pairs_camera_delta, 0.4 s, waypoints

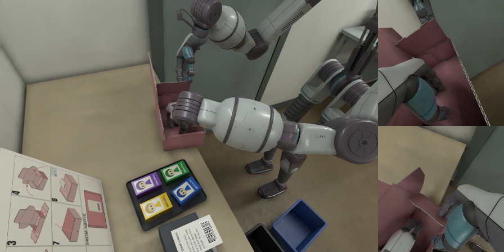R -12 -184 841, -2 100 7, -41 -7 91, 50, tips 21 23 153, 30 92 155, 6 94 155. L -45 12 855, -8 66 75, 42 70 -58, 39, tips 21 -28 154, 30 -88 155, 6 -88 155. Base. Camera 1474, 7 -66 -75

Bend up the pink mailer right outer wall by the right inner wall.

R: position x=+4 y=+42 z=-8 rotation rx=+6.0 ry=+0.2 rz=+2.9 grip=+1 thumb thumb_x=+0 thumb_y=+0 thumb_z=+0 index index_x=+0 index_y=+1 index_z=+0 middle middle_x=+0 middle_y=-3 middle_z=+0 | L: position x=+0 y=+8 z=+7 rotation rx=+0.8 ry=-0.1 rz=+0.2 grip=+1 thumb thumb_x=-1 thumb_y=+0 thumb_z=+0 index index_x=+0 index_y=+0 index_z=+0 middle middle_x=+0 middle_y=+0 middle_z=+0 | base forward=+1 left=+0 turn_left=+0.0
